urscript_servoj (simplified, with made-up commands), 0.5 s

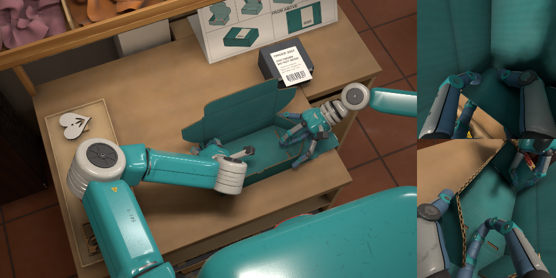R joints 45 56 -64 99 124 -41 15, 416 -119 33, -4 85 -53, 100 4 -1, 126, tips 0 -66 123, 5 0 123, 0 80 119, -3 0 123. L joints 87 30 -103 116 -143 82 -13, 450 86 42, 65 5 -76, -49 -74 -46, 34, tips 0 29 123, 19 0 124, 0 -18 123, -18 0 123. Torso joints 473. Base. Camera -56 225 1168, 43 -13 -89, -33 -94 -2
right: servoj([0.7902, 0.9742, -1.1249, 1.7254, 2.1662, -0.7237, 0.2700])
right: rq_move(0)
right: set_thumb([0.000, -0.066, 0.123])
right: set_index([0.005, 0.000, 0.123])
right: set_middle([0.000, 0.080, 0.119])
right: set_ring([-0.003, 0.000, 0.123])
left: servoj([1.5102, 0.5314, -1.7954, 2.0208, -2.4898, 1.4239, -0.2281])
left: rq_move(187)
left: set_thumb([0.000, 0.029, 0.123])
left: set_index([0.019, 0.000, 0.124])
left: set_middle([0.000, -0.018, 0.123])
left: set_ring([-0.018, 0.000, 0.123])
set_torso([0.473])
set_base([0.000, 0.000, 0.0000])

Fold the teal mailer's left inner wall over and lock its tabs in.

right: servoj([0.7904, 0.9745, -1.1240, 1.7241, 2.1679, -0.7272, 0.2682])
right: rq_move(18)
right: set_thumb([0.000, -0.053, 0.125])
right: set_index([-0.009, 0.000, 0.114])
right: set_middle([0.000, 0.058, 0.127])
right: set_ring([0.012, 0.000, 0.113])
left: servoj([1.5072, 0.5301, -1.8035, 2.0236, -2.5110, 1.4321, -0.2173])
left: rq_move(244)
left: set_thumb([0.000, 0.015, 0.117])
left: set_index([-0.001, 0.000, 0.113])
left: set_middle([0.000, 0.002, 0.113])
left: set_ring([0.002, 0.000, 0.113])
